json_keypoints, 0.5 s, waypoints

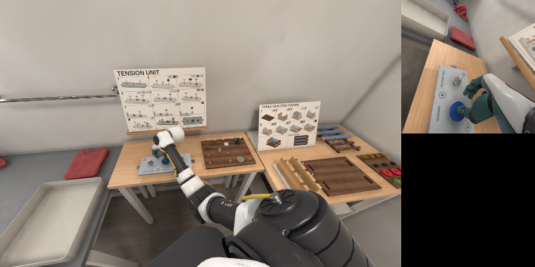R 581 -165 864, 0 0 -100, 85 53 0, 23, tips 16 28 124, 24 66 126, 6 66 125, -10 40 66, -22 39 59. Base. Head -37 41. Camera 66 -52 1483, 59 -45 -67, -60 -80 1
{"arm": {"points": [581.2, -165.3, 983.6, 563.0, -177.0, 863.6, 599.8, -153.8, 863.7], "thumb": [15.7, 27.9, 124.0], "index": [23.9, 66.2, 125.5], "middle": [5.9, 66.5, 125.4], "ring": [-10.3, 40.1, 65.6], "little": [-21.7, 39.4, 59.3]}, "base": [0.0, 0.0, 0.000], "head": [-0.642, 0.719]}

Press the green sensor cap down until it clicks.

{"arm": {"points": [568.5, -174.4, 987.9, 550.3, -185.6, 867.9, 586.9, -162.4, 868.0], "thumb": [14.0, 27.3, 125.0], "index": [23.9, 66.0, 125.5], "middle": [5.9, 66.4, 125.4], "ring": [-10.4, 40.0, 65.6], "little": [-21.5, 39.5, 59.3]}, "base": [0.1, 0.1, 0.001]}
